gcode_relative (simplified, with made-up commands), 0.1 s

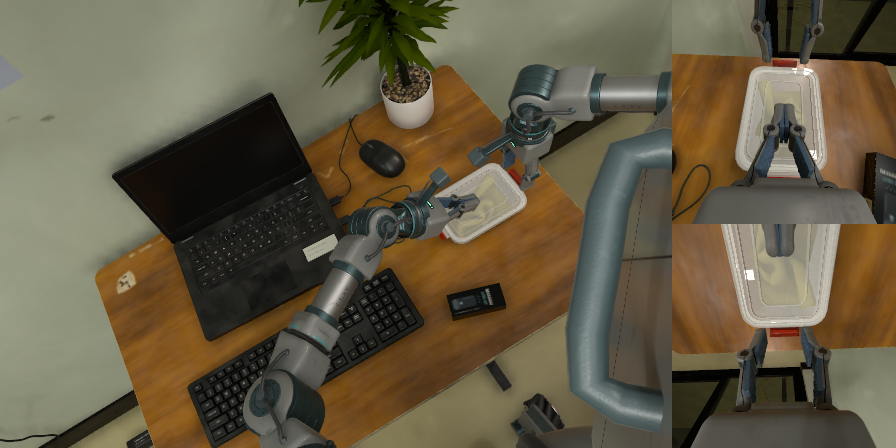R 532 -302 78, 1 8 -100, 100 -3 1, 45. L 535 -199 68, -2 -83 -55, -100 3 0, 0. Camera 109 80 1072, 47 -5 -88, -49 -84 -22

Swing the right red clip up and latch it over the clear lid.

T1 G91 G1 X0.1 Y-0.3 Z3.5 A-1.0 B-0.1 C0.0 S52.4
T2 G91 G1 X0.0 Y0.1 Z0.0 A0.0 B0.0 C0.0 S0.3
